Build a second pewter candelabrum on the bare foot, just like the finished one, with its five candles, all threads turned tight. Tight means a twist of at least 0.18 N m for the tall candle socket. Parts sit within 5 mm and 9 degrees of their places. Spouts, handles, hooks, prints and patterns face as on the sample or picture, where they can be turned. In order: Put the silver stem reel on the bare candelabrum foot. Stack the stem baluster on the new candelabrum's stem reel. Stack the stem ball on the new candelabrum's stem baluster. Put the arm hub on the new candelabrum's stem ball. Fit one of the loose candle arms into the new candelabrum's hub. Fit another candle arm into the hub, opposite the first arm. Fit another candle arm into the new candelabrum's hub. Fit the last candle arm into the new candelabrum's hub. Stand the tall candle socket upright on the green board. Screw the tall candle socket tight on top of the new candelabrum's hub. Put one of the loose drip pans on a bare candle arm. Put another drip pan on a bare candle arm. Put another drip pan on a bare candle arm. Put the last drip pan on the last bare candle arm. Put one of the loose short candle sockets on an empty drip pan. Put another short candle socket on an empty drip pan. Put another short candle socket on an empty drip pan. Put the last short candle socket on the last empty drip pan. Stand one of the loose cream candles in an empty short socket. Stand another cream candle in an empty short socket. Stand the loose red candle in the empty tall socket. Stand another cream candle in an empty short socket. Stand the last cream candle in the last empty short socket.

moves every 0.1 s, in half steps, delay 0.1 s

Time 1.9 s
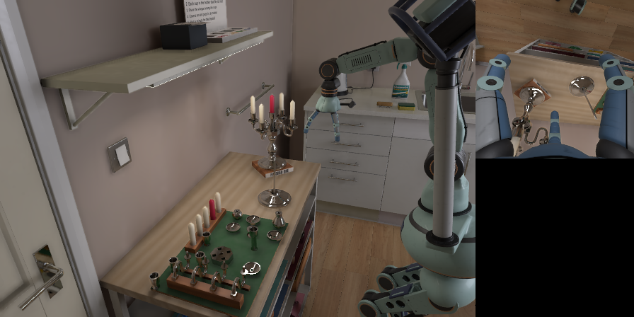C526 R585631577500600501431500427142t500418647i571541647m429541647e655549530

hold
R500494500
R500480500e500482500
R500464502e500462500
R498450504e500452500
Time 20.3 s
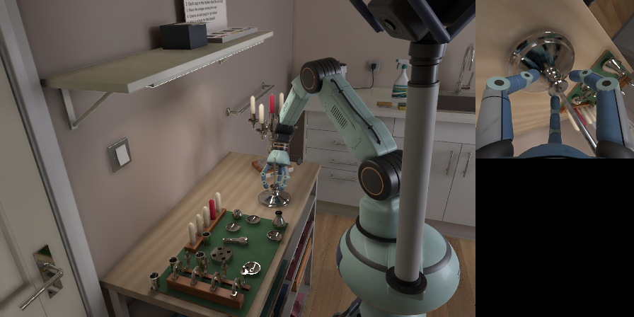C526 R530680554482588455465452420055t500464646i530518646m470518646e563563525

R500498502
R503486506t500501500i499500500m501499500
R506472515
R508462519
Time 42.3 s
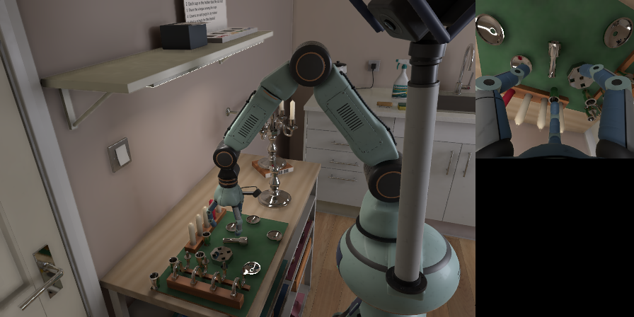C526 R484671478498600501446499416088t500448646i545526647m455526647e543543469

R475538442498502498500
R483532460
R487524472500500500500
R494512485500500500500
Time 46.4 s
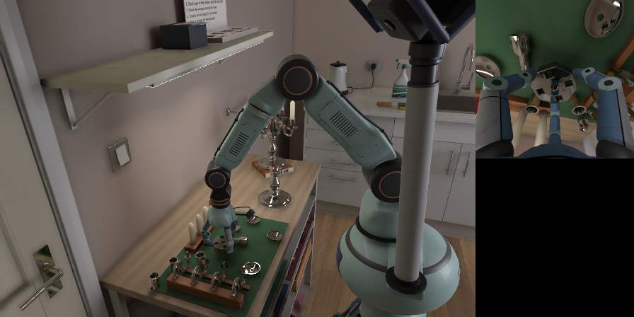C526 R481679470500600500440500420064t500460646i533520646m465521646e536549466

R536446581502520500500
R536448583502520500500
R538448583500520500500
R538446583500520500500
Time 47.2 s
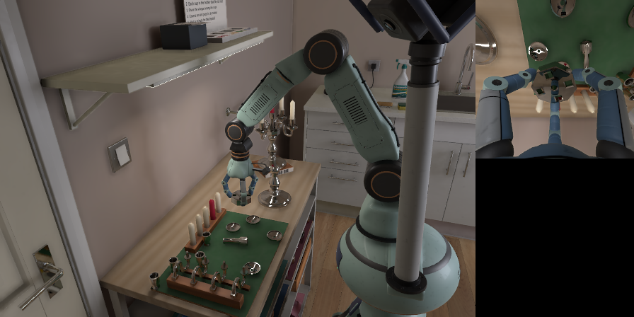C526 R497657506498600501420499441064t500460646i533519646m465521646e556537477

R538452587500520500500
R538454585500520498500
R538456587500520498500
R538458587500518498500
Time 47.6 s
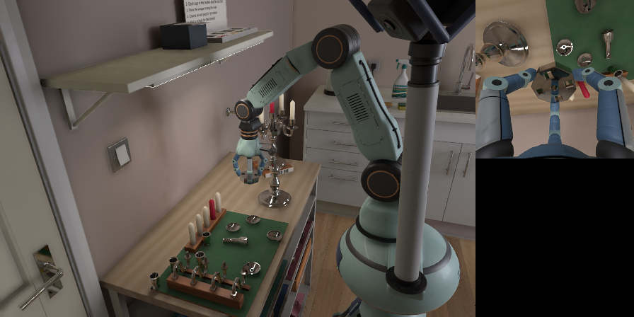C526 R505647525498600500412498453064t500460646i533519646m465520646e563534481

R542460588500518498500i472480487m530479487
R542466586500518498500
R542474584500518498500
R539484575500516498500
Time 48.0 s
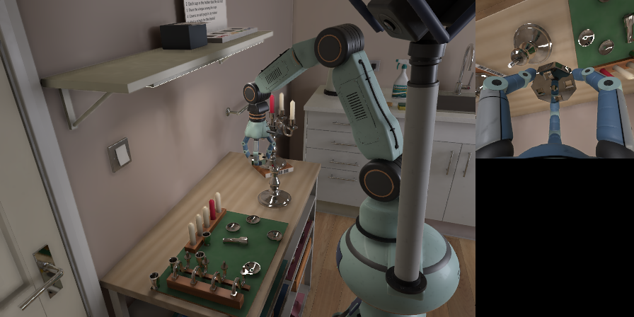C526 R514639544499600500406499466064t500460646i533519646m465520646e566535487

R535494561502514498500
R527502544502510498500
R520504531500508498500
R512502516
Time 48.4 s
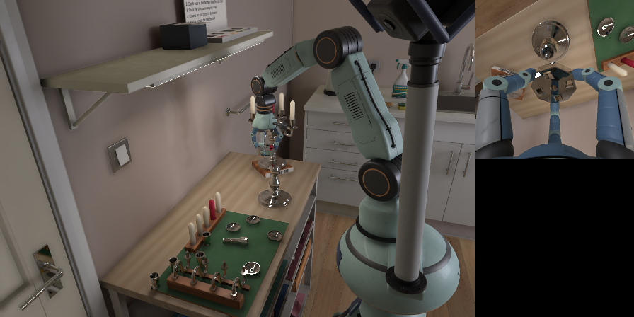C526 R521638557500600500403500476064t500460646i533519646m465520646e567537494

R503500504
hold
hold
hold
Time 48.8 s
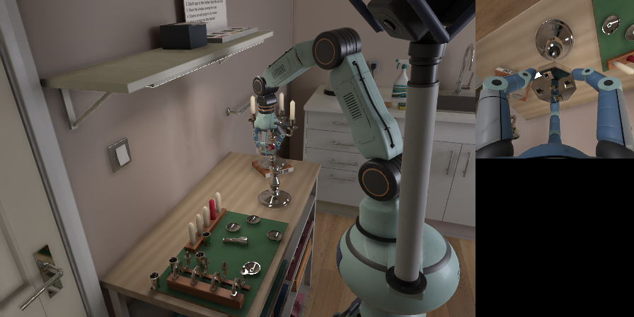C526 R523639559500600500402500478064t500460646i533519646m465520646e567538495

R510496487
R521498476502498500500
R528498469
R528500469
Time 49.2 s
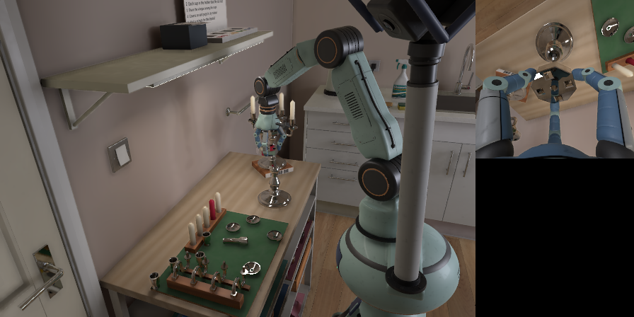C526 R525639557500600500403500477064t500460646i533519646m465520646e568536493

R521504476500500500500
R512508487
R505508495
R502508498
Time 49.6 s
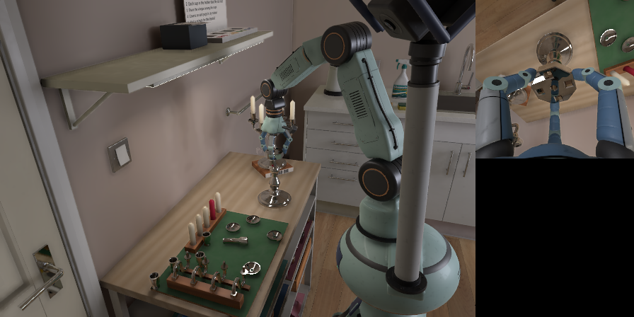C526 R529641552500600501403500477064t500460646i533519646m465520646e571534489

R500508498
R500508500
R500512500i473480487m529478487
R500516500
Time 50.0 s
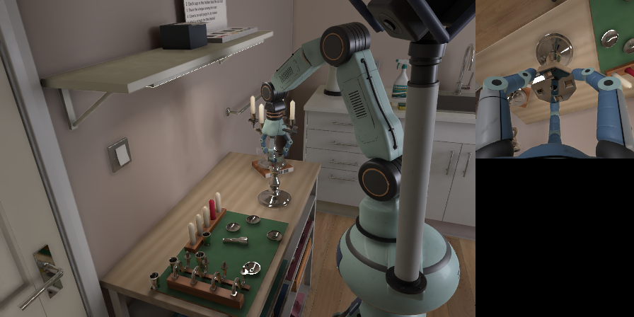C526 R529643552500600501403500477064t500460646i533519646m465520646e570535490

R500520500
R500520500
R500516498
R500512498
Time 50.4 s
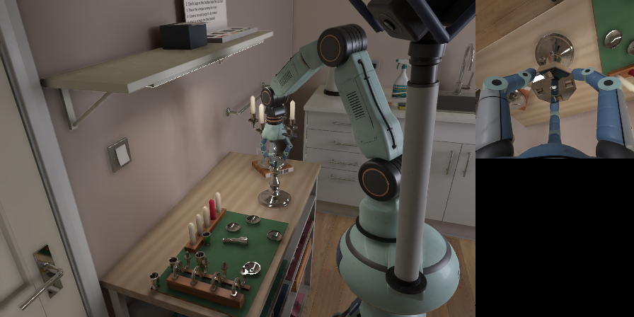C526 R529648552500600501403500477064t500460646i533519646m465520646e569536492

R500508498
R500506500
hold
hold
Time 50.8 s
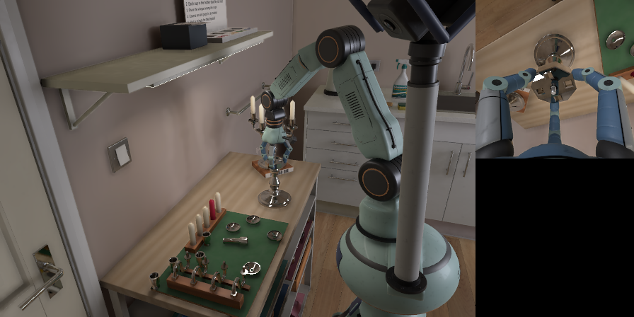C526 R529650552500600501403500477064t500460646i533519646m465520646e568537493

R500500500t500520495i479485492m523483492
Rt500507498i493494498m508494498
Rt500499500i501500500m499500500
Rt500497500i503502500m497502500
Rt500496500i504503500m496502500
Rt500492500i509506500m493504500
Ri508505500m495503500
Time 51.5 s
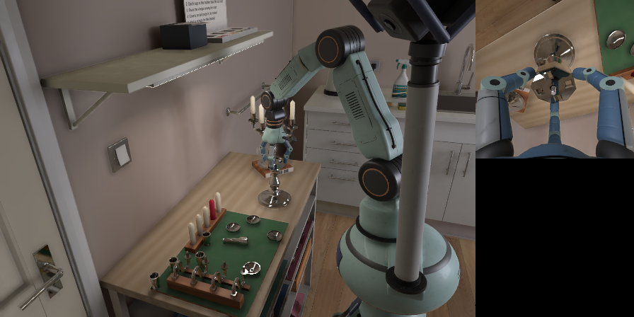C526 R529650552500600501403500477070t500456646i536521646m462522646e568537493

R500498500t500496500i505503500
hold
R500492500t500512500i490494500m510495500
R500478500m511494500
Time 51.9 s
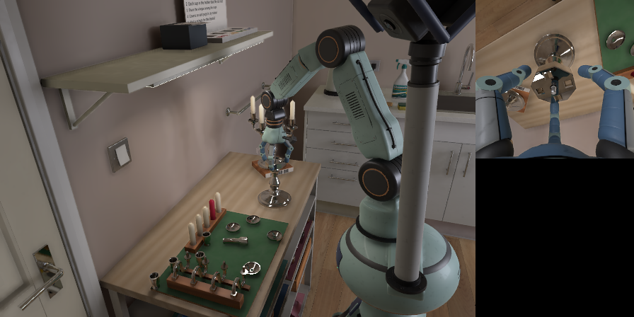C526 R529650552500600501403500477083t500450646i543525646m457524646e568536493

R499466496500504500500t500512500i490494500m511494500
R494468487500512500500t500499500i490494500m503498500
R482476470502522498500i490494500m497501500
R470484448502532496500i490494500
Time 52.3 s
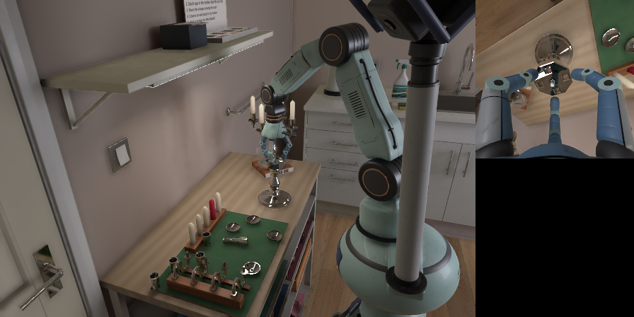C526 R529644551500600501402500481059t500462646i532518646m467519647e570535490

R458492428500542496500i490494500
R448500415500550498500t500501500i495497500m501500500
R445506407502556498500t500508499i494496497m511494498
R443510404502558498500t500503500i497498500m503499500
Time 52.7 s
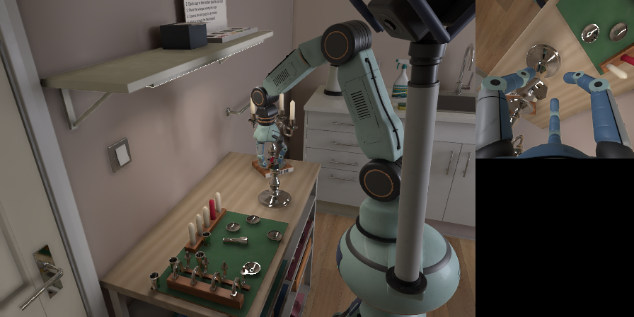C526 R520642536503600502401503511057t500457646i521512647m463521647e569532483

R444512402502558498500t500512500i497498500m510494500
R443514404502556500500t500511501m509495501
R443516404502554500500t500511500i498499500m510494500
R443518406502554500500t500512500m510494500
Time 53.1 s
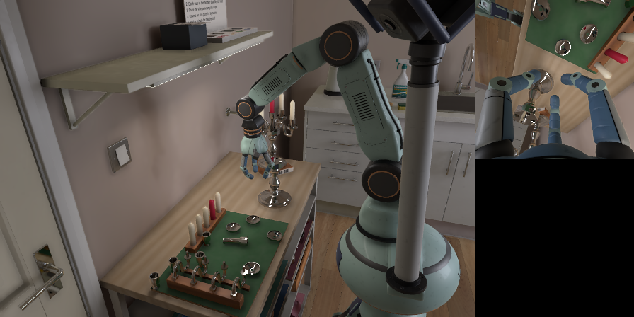C526 R508645515505600503414503551039t500469647i517510646m473515647e565532476

R443518406502554500500t500505498i493496498m506497498
R443520406502554502500t500511495i485491492m514492493
R443522404504554502500t500501500i500501500m501499500
R443524404504552502500t500506499i496498498m507496498
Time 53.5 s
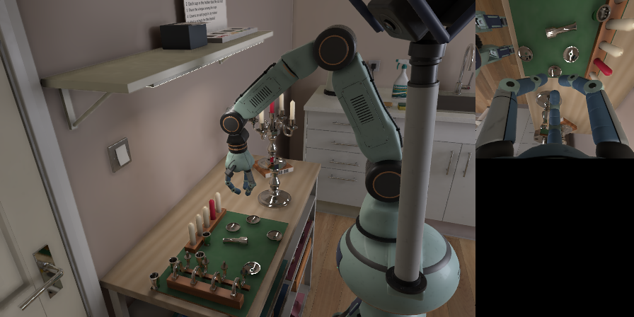C526 R496649494506600503441501581019t500479645i511506644m484509645e558534471

R443526406501552504500t500497503i509505505m496502504
R443526406501550504500t500499500i502501501m500500501
R443528406501550504500t500506498i493496497m508495496
R443530406501550504500t500502500i499500500m502499500
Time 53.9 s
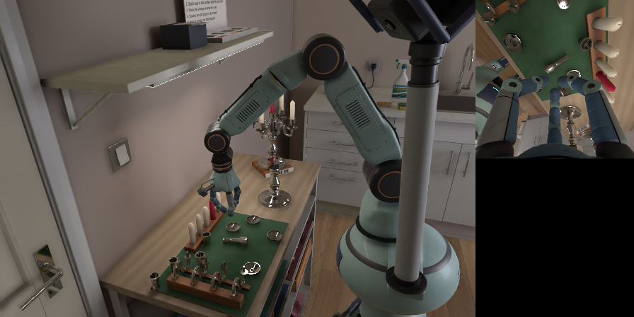C526 R484654474506600504475498597018t500481646i513507645m486508646e549539465

R447532409501550506500t500507498i493496496m508495496
R446534411501548506500t500496502i508505503m493504503
R450534415501544506500m494504503
R456532428499538506500
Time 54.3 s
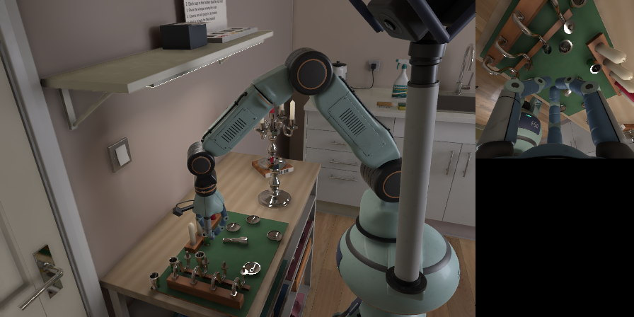C526 R472661453504600504512496599007t500486644i508505643m491505643e538546457

R467528442500532504500i504502502
R477524459500522504500
R485516474500514504500
R493508489
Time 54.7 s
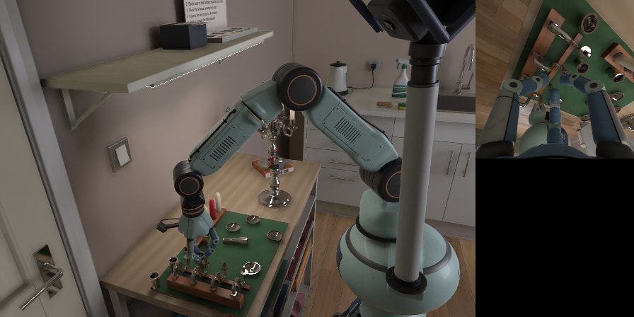C526 R464667440502600504535496593021t500481646i516509646m485509647e532552450

hold
hold
hold
hold
hold
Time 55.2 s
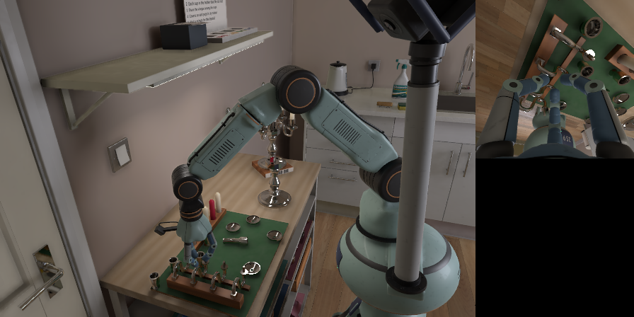C526 R464668439501600503538496593022t500481646i516510647m484509647e531553450

R500500502
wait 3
Rt500491500m499500500
Rt500489501
Rt500488501
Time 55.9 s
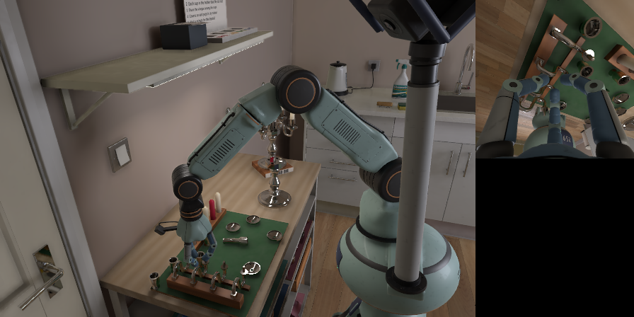C526 R464668439501600503538496593023t500480646i516510647m484509647e531553450

Rt500487501
Rt500487500
Rt500487500
Rt500487499
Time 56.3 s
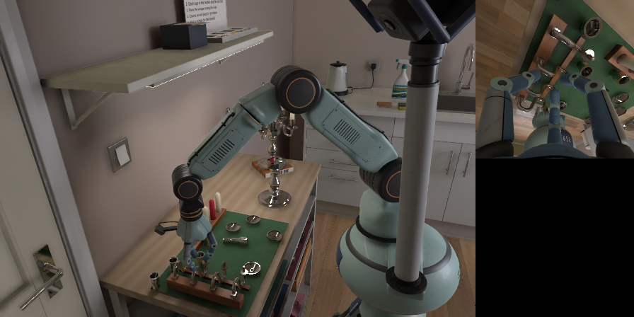C526 R464668439501600503538496593034t500463647i516510647m484509647e531553450

hold
hold
Rt500498500
hold
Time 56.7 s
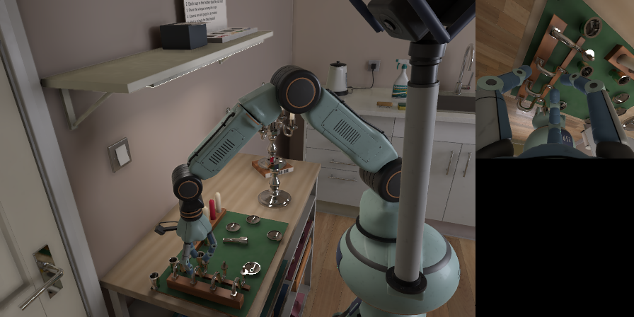C526 R464668439501600503538496593043t500450646i516510647m484509647e531553450

hold
R498514502498502500500
R498526504498502502500
R498534502498500502500
R500536500
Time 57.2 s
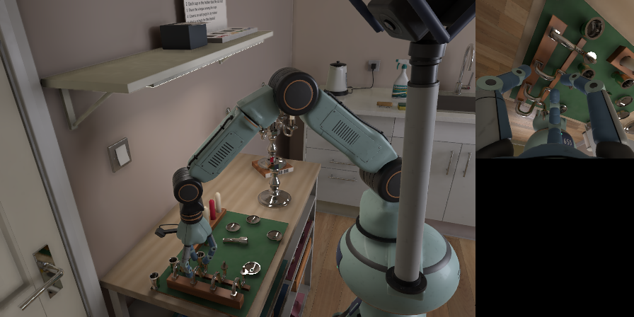C526 R463672439501600502538498592043t500450647i516510647m484509647e530554450

R500532500
R500524500
R500512500
hold
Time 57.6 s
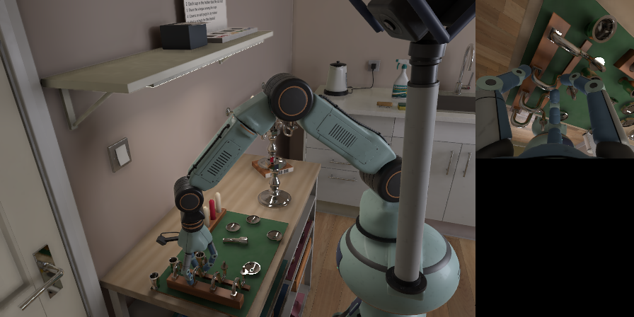C526 R463678439501600502538498592043t500450647i516510647m484509647e527558450

R502500500
hold
Rt500507500i495497500m505497500
hold
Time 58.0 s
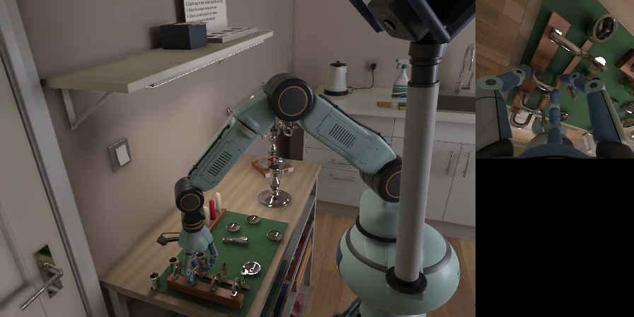C526 R463678439501600502538498592043t500450647i516509647m484509647e527558450

Rm505497500
Rt500506500i495497500m505497500
Rt500508500i495497500m505497500
R500500502t500510499
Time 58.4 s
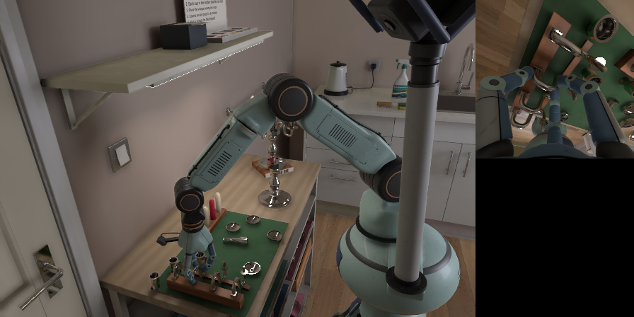C526 R463678439500600502538498592031t500455647i511506647m489506647e527558450

Rt500511498i494497499m507497499
Rt500512498i493496498m508496498
Rt500513496i492495496m509496496
Ri490493495m511494494
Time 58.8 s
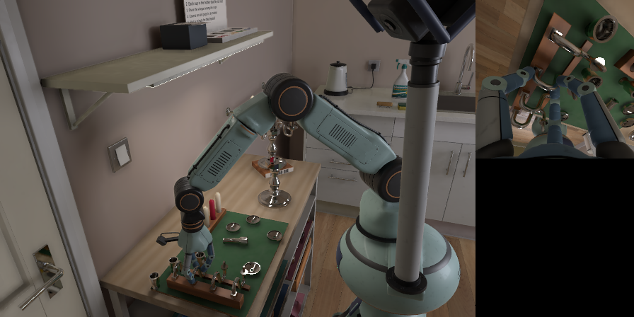C526 R463678439500600502538498592029t500456647i510506649m490506649e527558450

Ri490493494m510494494
Rt500513496m510494494
hold
hold
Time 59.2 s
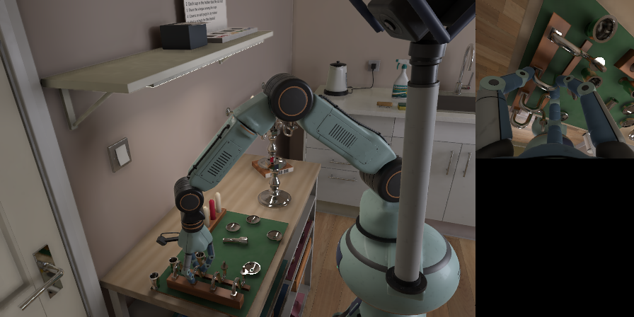C526 R463678439501600502538498592028t500456646i509505648m491505648e527558450

R500494502
R500486502
R500474500
R500464500
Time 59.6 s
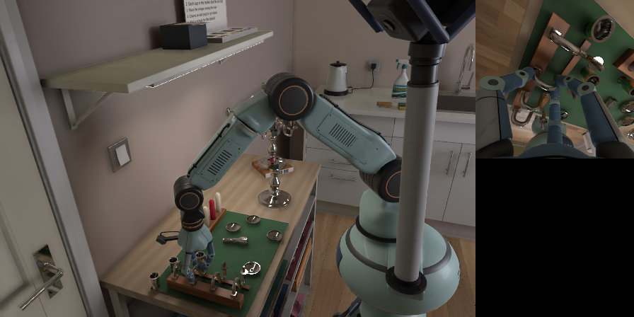C526 R463676439501600502538498592028t500456645i510506648m491506648e527557450

R500458500
R502454502
R508460515
R518470532498502500500
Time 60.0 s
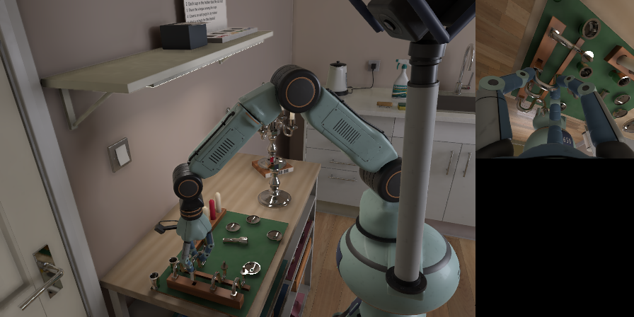C526 R463667440500600502538498592028t500457645i510506648m491506648e531553451

R530472550496502500500
R540468565496500500500
R547466576496502500500
R550464585496502500500
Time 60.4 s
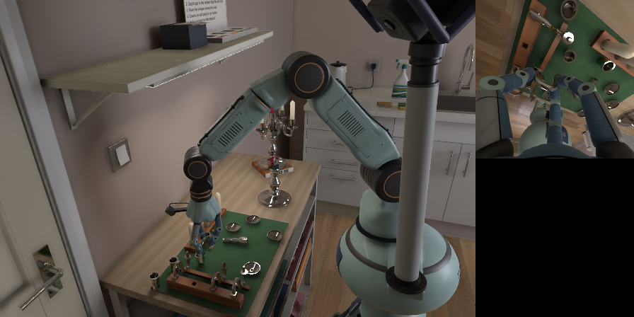C526 R470661452500600499539501592028t500457645i510506648m491506648e538546456

R552462585496502500500
R554462585
R554464587498502498500
R554464585498502498500
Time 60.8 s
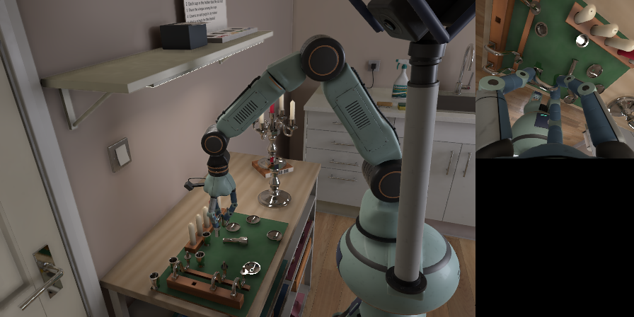C526 R482653470500600496540503591028t500457645i510506648m491506648e549538464

R552466585
R552466585500502498500
R554466587500502498500
R554466585
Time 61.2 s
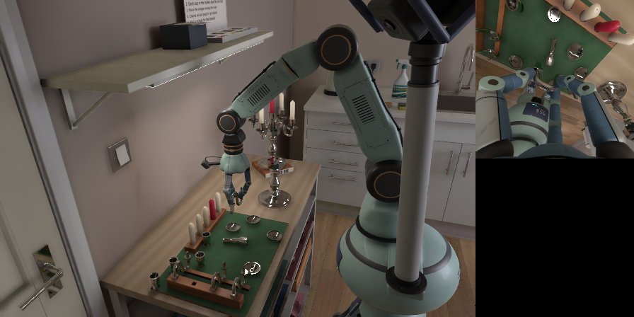C526 R493645489500600495542504591028t500457645i510506648m491506648e560533470

R554466585500502498500
R554468585
R554468587502502498500
R552470587
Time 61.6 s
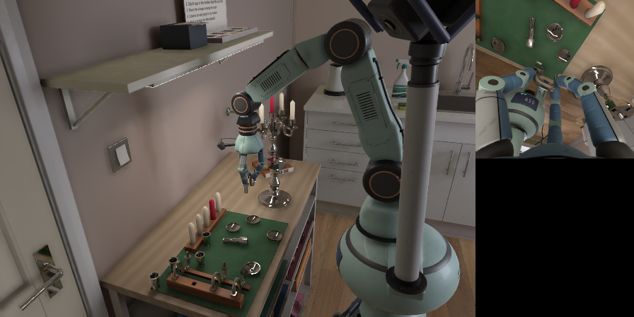C526 R505638508501600495543505590028t500457645i510506648m491506648e568531473

R554470587
R554472587502502498500
R554474589504502499500
R554478589504502499500
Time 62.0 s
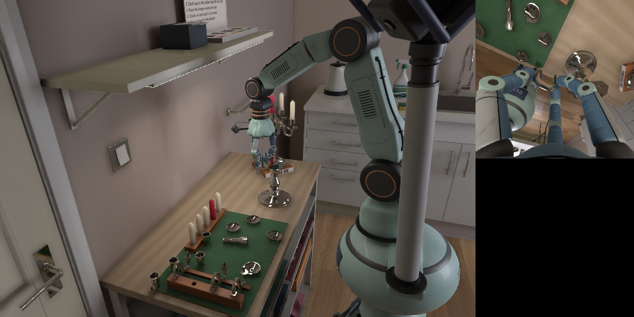C526 R517632527501600496544503590028t500457645i510506648m491506648e572530477

R554482589506502499500
R552486589
R549492591506502499500
R546502588
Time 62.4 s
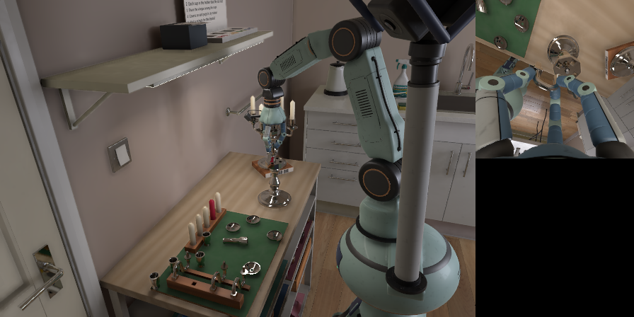C526 R528628547501600499545501589028t500457645i510506648m491506648e574531482

R537514577506500499500
R526522564506500499500
R515524544
R505522527
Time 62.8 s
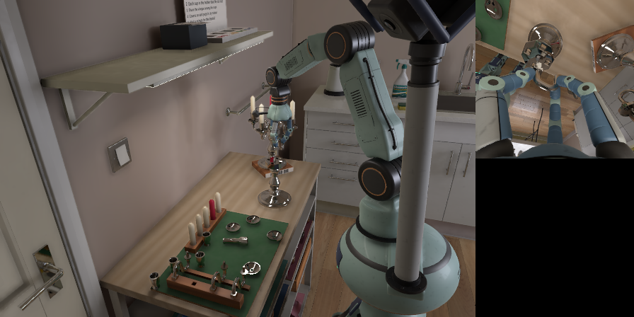C526 R536632563502600502545498589028t500457645i510506648m491506648e573534491

R503516512502500500500
hold
hold
hold
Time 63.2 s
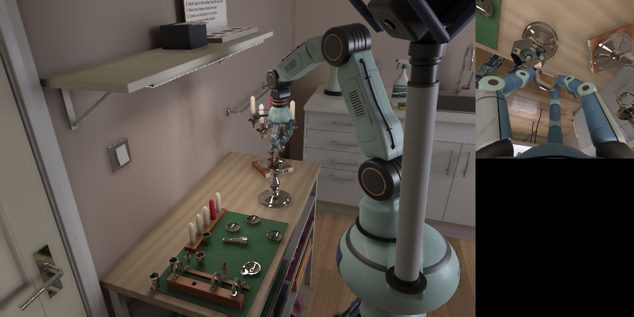C526 R536635565502600503545497589028t500457645i510506648m491506648e572536494

hold
R498500500502502498500
R499502496508504497500
R499504494515504496500
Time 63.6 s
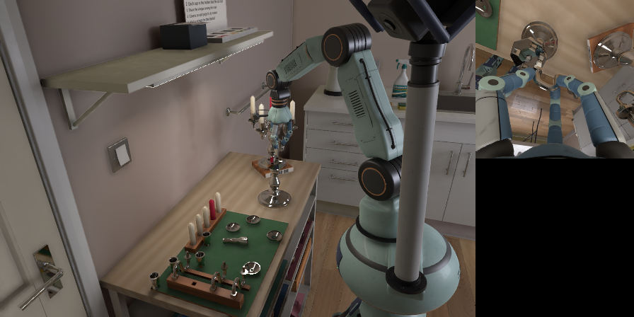C526 R536635565502600504546495589028t500457645i510506648m491506648e572535494

R500506496512504497500
R500510498
R502510500500500500500
R502510500
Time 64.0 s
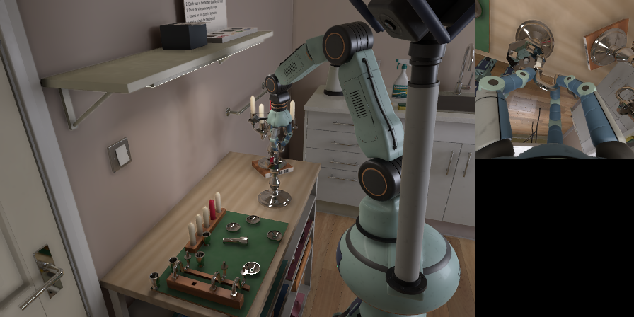C526 R536637565504599511548489587028t500457645i510506648m491507648e572534491

R500498500
hold
hold
hold
